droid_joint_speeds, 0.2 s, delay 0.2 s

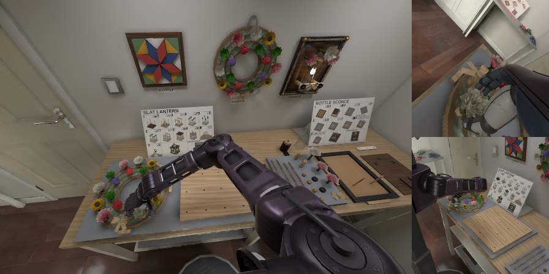R joints 70 13 -110 88 58 -30 16, 422 123 91, 1 1 -100, 26 97 1, 45, tips 12 10 104, 21 67 105, 5 67 104, -8 36 47, -19 35 43. Torso joints 785. Base. Head -26 44. Camera 121 -40 711, 65 -31 -69, -44 -90 0

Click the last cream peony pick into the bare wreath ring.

[0.10, 0.08, 0.08, 0.23, -0.03, -0.14, 0.11, 0.63, 0.000, 0.000, 0.000, 0.000, 0.000, 0.000, 0.000, 0.000, 0.000, 0.000, 0.000, 0.000, 0.000, 0.000, 0.000, 0.000, 0.000, 0.000, 0.00, 0.00, 0.00]
